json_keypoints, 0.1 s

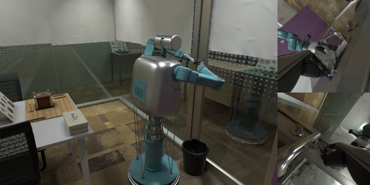R 655 73 1070, 98 6 -18, -7 100 0, 0, tips 33 78 94, 28 112 121, 6 40 64. L 639 137 1148, 94 -34 0, 31 85 42, 0, tips 11 -45 125, 21 -46 124, 4 -52 128. Base. Camera -866 -1213 1517, 48 81 -34, 86 -52 -2
{"right": {"points": [537.0, 65.5, 1091.5, 655.5, 63.2, 1070.4, 654.2, 83.2, 1070.4], "thumb": [32.7, 78.1, 94.5], "index": [28.3, 111.6, 120.8], "middle": [5.6, 40.5, 64.0]}, "left": {"points": [525.5, 177.2, 1148.9, 641.6, 145.5, 1152.6, 635.5, 128.4, 1144.1], "thumb": [10.5, -45.0, 124.7], "index": [20.8, -46.3, 124.3], "middle": [3.6, -52.2, 128.2]}, "base": [0.0, 0.0, 0.000]}

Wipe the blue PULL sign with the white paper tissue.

{"right": {"points": [538.3, 65.7, 1080.5, 656.9, 62.7, 1059.4, 655.7, 82.6, 1059.4], "thumb": [32.9, 78.7, 94.3], "index": [28.3, 108.6, 122.0], "middle": [5.6, 40.5, 63.9]}, "left": {"points": [525.6, 176.3, 1137.7, 641.7, 144.5, 1141.4, 635.6, 127.4, 1133.0], "thumb": [15.3, -53.1, 122.5], "index": [20.2, -42.4, 123.0], "middle": [4.4, -44.0, 124.2]}, "base": [0.2, -0.1, 0.000]}
